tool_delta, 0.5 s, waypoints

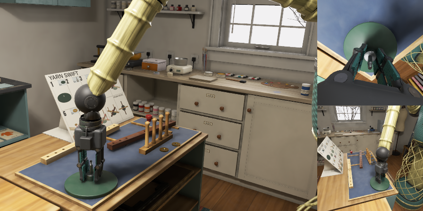R -186 468 846, -1 100 -1, 99 1 -12, 29. Base. Camera 525, 1 28 96, 100 -4 0

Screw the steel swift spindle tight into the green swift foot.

R501499500500500512488 B500500500
